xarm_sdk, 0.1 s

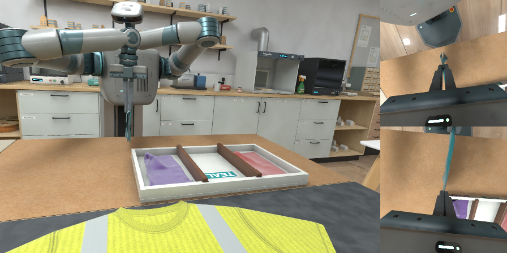R 443 -124 180, -1 0 -100, 29 96 0, 2. L 273 -72 180, 0 0 -100, 30 95 0, 8. Base. Camera 1335 -382 343, -83 51 -23, 51 86 6
right.set_servo_cartesian([443.3, -123.8, 180.4, -179.8, -0.3, 163.0])
right.set_gripper_position(16)
left.set_servo_cartesian([273.1, -72.1, 179.6, 180.0, -0.2, 162.5])
left.set_gripper_position(52)
base.move(0.0, 0.0, 0.0)

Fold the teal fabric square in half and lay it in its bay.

right.set_servo_cartesian([447.6, -120.9, 179.9, -180.1, -0.3, 163.0])
right.set_gripper_position(32)
left.set_servo_cartesian([276.8, -69.5, 179.8, 179.6, -0.3, 162.8])
left.set_gripper_position(38)
base.move(0.1, -0.1, 0.0)
